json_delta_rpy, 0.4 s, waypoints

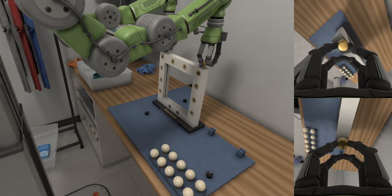R 648 -146 1137, 0 0 -100, 97 25 0, 19, tips 19 -17 145, 18 17 145, -18 4 140, -18 -5 140. L 631 124 1136, 0 0 -100, 80 -61 0, 19, tips 19 17 145, 18 -18 145, -18 -4 140, -18 5 140. Base. Camera 40 -646 1391, 46 74 -50, 86 -52 2

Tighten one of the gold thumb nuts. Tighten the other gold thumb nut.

{"right": {"position": {"x": -15.7, "y": 2.0, "z": 2.1}, "rotation": {"roll": 0.1, "pitch": 0.0, "yaw": -54.4}, "grip": 0.03, "thumb": {"thumb_x": -1.1, "thumb_y": 37.5, "thumb_z": -24.5}, "index": {"index_x": 0.0, "index_y": -50.9, "index_z": -40.1}, "middle": {"middle_x": 0.0, "middle_y": -36.6, "middle_z": -29.5}, "ring": {"ring_x": 0.0, "ring_y": 37.2, "ring_z": -30.5}}, "left": {"position": {"x": -7.3, "y": 15.9, "z": 1.3}, "rotation": {"roll": 0.2, "pitch": -0.3, "yaw": -51.4}, "grip": 0.03, "thumb": {"thumb_x": -1.3, "thumb_y": -38.1, "thumb_z": -25.5}, "index": {"index_x": 1.0, "index_y": 51.9, "index_z": -41.0}, "middle": {"middle_x": 0.0, "middle_y": 37.2, "middle_z": -30.3}, "ring": {"ring_x": 0.0, "ring_y": -37.2, "ring_z": -30.3}}, "base": {"forward": -0.1, "left": 0.0, "turn_left": 0.0}}
